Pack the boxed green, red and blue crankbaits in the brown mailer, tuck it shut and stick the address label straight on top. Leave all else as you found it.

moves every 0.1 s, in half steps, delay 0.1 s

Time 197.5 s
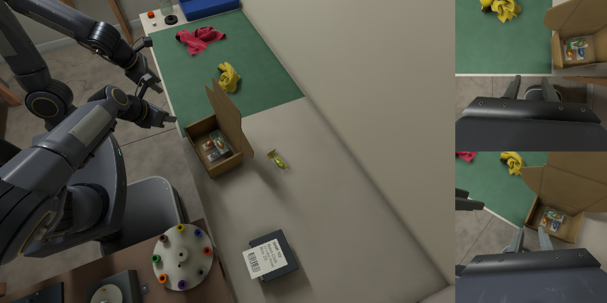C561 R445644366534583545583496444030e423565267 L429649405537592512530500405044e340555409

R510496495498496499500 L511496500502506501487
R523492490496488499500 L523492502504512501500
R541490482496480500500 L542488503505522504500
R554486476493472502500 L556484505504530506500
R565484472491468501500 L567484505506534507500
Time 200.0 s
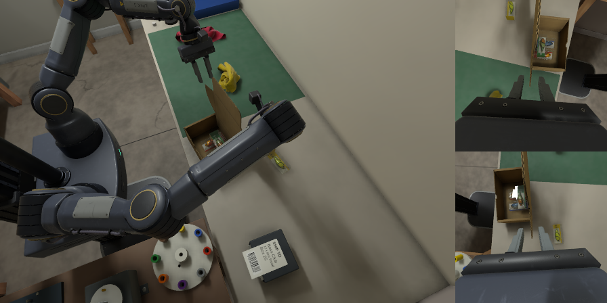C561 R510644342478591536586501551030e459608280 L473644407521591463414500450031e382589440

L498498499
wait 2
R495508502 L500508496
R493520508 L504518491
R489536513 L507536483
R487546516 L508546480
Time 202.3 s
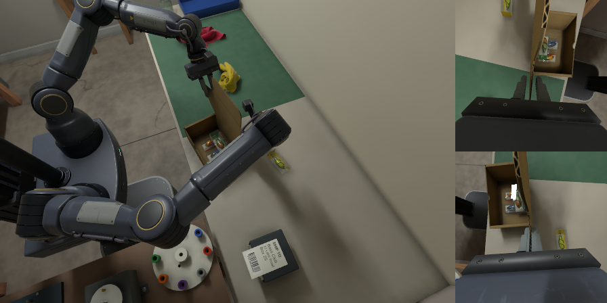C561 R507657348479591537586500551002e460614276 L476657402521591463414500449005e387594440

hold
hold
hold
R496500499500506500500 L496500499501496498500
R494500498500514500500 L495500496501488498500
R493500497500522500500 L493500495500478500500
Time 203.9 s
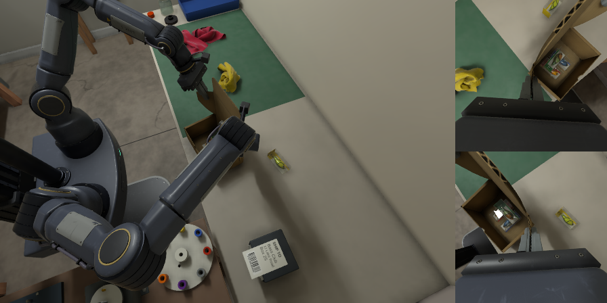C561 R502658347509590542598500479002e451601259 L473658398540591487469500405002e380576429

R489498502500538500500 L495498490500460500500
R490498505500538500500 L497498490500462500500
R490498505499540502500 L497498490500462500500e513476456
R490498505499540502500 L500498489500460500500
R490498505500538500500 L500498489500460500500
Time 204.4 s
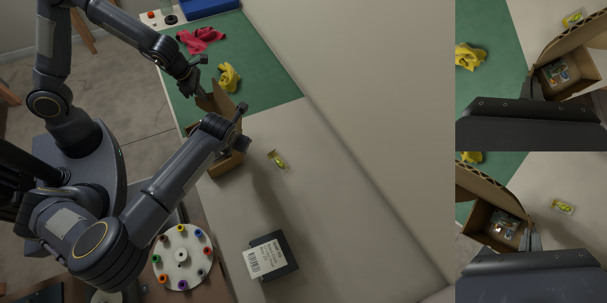C561 R500658348523590536584500445002e447591260 L472658395542591502506499400002e382569418

R489498506500538500500 L499498491501462498500
R489500506500538500500 L499498491503462499500
R490500505501536498500 L500500489501464496500
R488500504501534496500 L500500489502464494500
R486502503505530493500 L495502490504470491500
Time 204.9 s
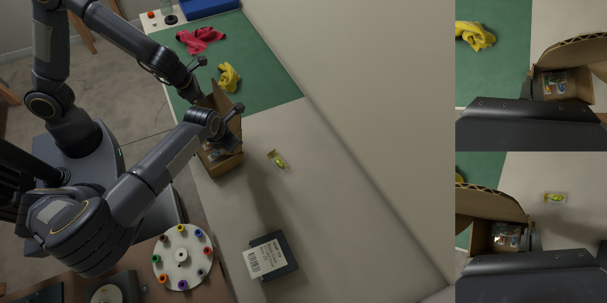C561 R498658349536589527560500420002e443583266 L473658393541590517540500408002e385566408

R485504500508526490500 L492502488507474488500
R483504495510520485500 L488506487508482484500
R483506493511514483500 L485506488510488480500
R483508493512508481500 L483508489512492479500
R484508492512504481500 L485508490512494479500
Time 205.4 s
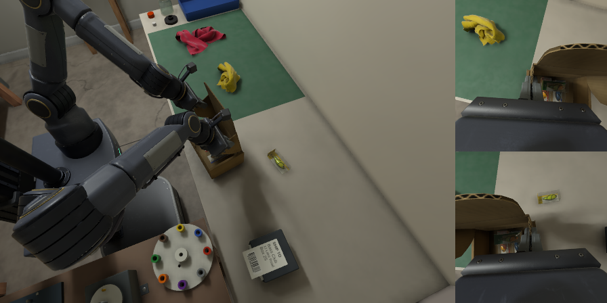C561 R494659348552580529547501412002e436576268 L470659390551580531553499415002e385563398

R484508492509502482500e492494493 L486508492512498481500
R486508492509500482500 L486508492511500483500
R486510492509500482500 L488510493511500483500
R486510492509500482500 L488510493511500483500
R487510495508498484500 L487510495511502483500
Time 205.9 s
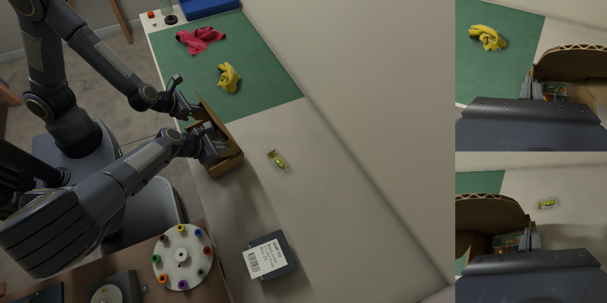C561 R491662346565567536547501412002e436576265 L466662388563568538553498415002e386562391

R487512495509498482500 L487512495511502483500
R488514493509498482500 L488512493512500481500
R488514493510498480500 L488514493512500479500
R490514494509500482500 L488514493514502482500
R491512496508500484500 L490512494511502483500
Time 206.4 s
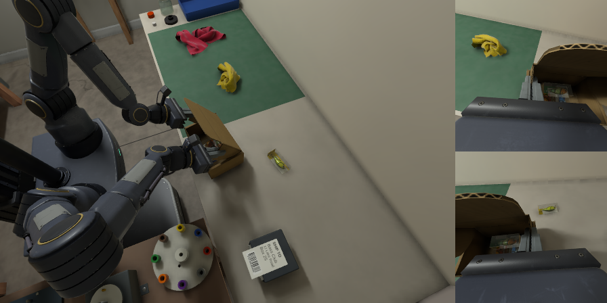C561 R488665344575550542548501413002e443586259 L463665386574551544552499414002e393566385

R493508497506498490500 L493508495507500488500
R494504500503498493516 L494504498505500493500
hold
hold
hold
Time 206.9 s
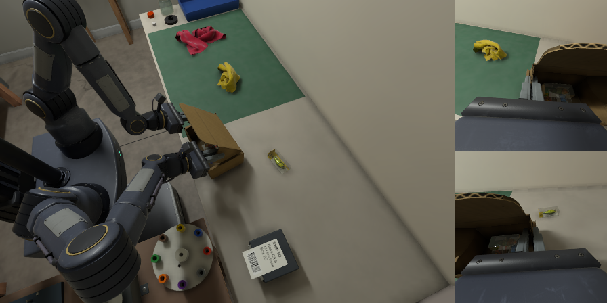C561 R486667344578544545549501413018e446592257 L462667386577545545551499414002e396568382

R500500500
R502506501503500493500
R502514501508500484500
R504524501513500477500
R505530504516500470500
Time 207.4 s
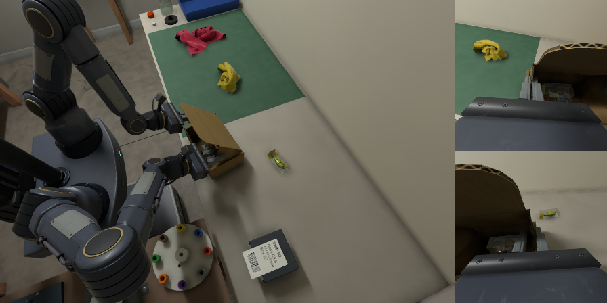C561 R487670344582534547549501413018e451602256 L462667386577545546551500414002e396568382

R503530503517498468500
R499526502515498472500
R497516501512498481500
R499506502505500491500
hold
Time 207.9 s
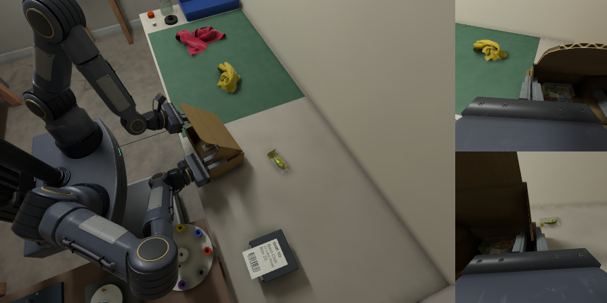C561 R488676344586512550550501414018e457622256 L462667386577545546551500414002e396568382

R497498501
R497498501498500499482 L498500499499500497500
hold
hold
hold
hold
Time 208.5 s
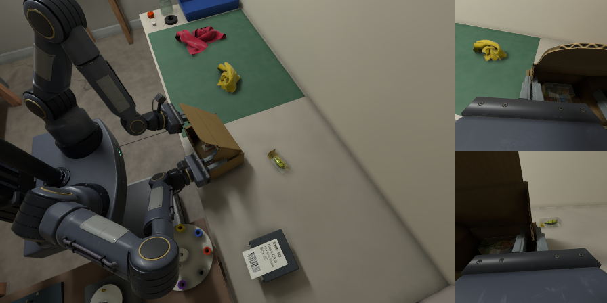C561 R488676345586512550550500413011e457622256 L462667386577545546551499414002e397569382

hold
hold
hold
L497498501500500500520
hold
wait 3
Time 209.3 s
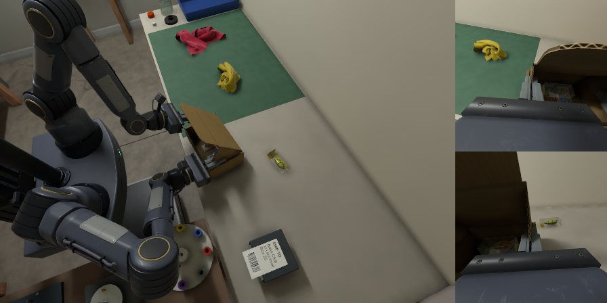C561 R488676345586512550550500414002e457622256 L462667386577545546551499414014e397568382

hold
L494496498
L485492494500502500500
L470480488503506503500
L455466484507514509500
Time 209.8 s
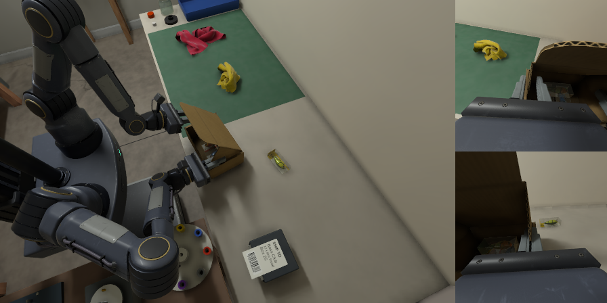C561 R488676345586512550550500414002e457621256 L460666385577545545550500414022e394566382

L449454482509520514500
L452442479512526518500
L462436481514528520500
R497498501 L471432482513528522500
L482436485511528521500
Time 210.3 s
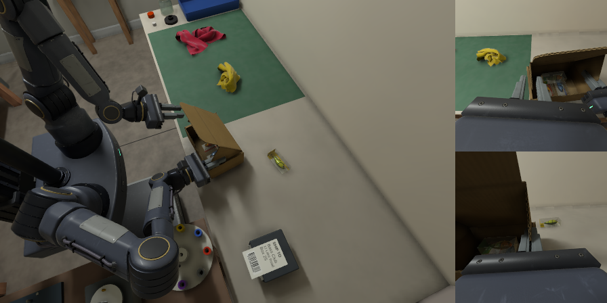C561 R488676345586512550550499413002e457622256 L449651380578553533530515406022e369555391

L494436487509528521500
L504440491507526520500
L512442492507526520500
L517450494506526517540
L524456494506526517540
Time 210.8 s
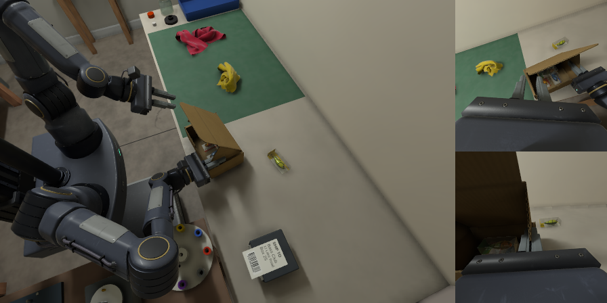C561 R488676345586512550550500413002e457622256 L450636376574565519503525403022e351553400

L527458496506528517540
L531464497504528517540
L536470495503528519540
L541476494503530519529
L543482493503532519500
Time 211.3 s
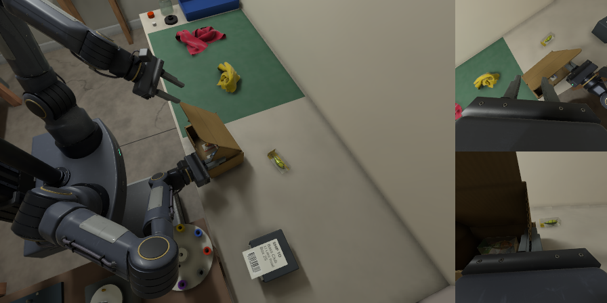C561 R488676345586512550550499413002e457621256 L459626375565576504474527407058e355554403

L546490492502534518500
L547502490502534518500
L547510488503534519500
L544518487503536519500e582536526
L538526485502536518500e585548535
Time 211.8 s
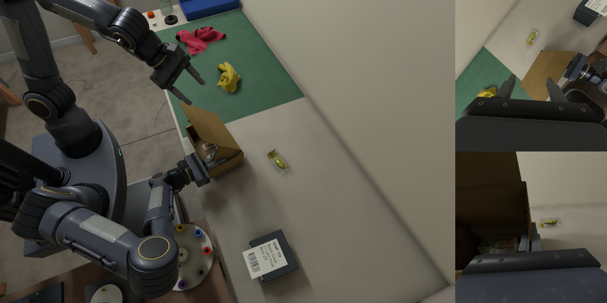C561 R488676345586512550550499413002e457621256 L472626372550586488443522421066e373560407

L531534486500534517500e582554536
L524538482500534517500e578558532
L514538482500532515500e568558529
L500534483501528513500e551550522
L494526487501520509500e535536516
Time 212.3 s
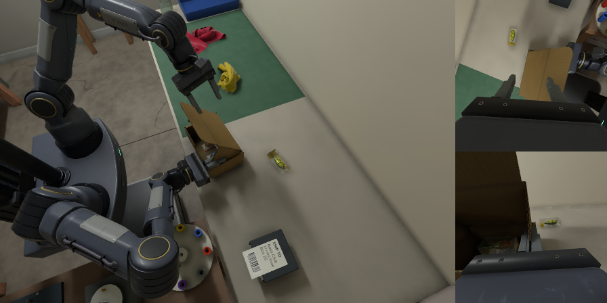C561 R488676345586512550550499413002e457622256 L479635368529592476419511443066e392574415

L494514493500512504500
L494504498
L494500498500502500500
hold
hold
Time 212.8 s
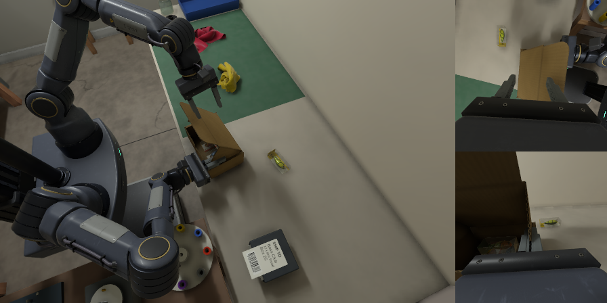C561 R488676345586512550550499413002e457621256 L478638366524594474414508450066e394576416

hold
L493504497
L485512494
L478526491500502500500
L476536491
L480548492501502498500
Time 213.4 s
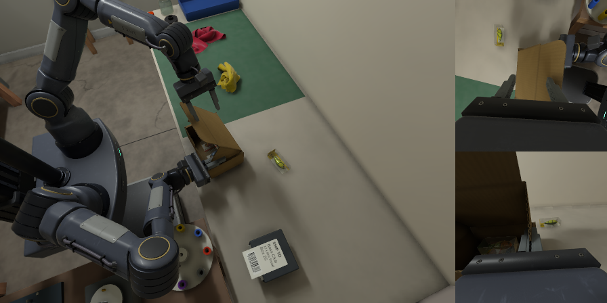C561 R488676345586512550550499413002e457622256 L475642365524593474414508450065e392576417

L486556497503500497500
L495560502503500499500
L502560505499500502500
L506554507494500510500
L508548507491500518500
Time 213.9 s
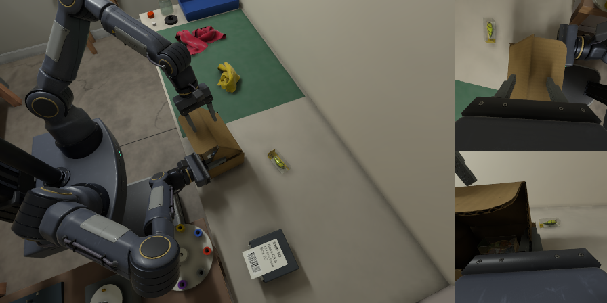C561 R488676345586511549549499413002e457622257 L473656364523594473413507451065e396580419

L507540505490500520500
L504534506491500518500e537554516
L504522506493500512500
L502514505495500507500
hold
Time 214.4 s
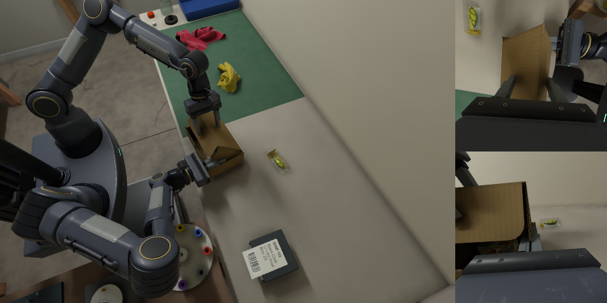C561 R488676345586511550550499413002e457622256 L475663365508593465414488451066e403591422

L499504502
hold
hold
R497498501502500501518
hold
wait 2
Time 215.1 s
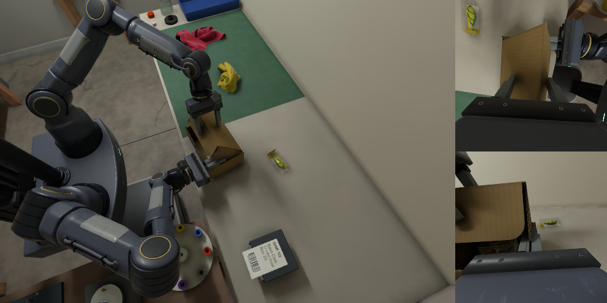C561 R488676345586511549550499413002e457622257 L475663365507593464414488451066e403591422

hold
L497504501502500501497
L499504502502500501496
L499504502500500500509
R491498495
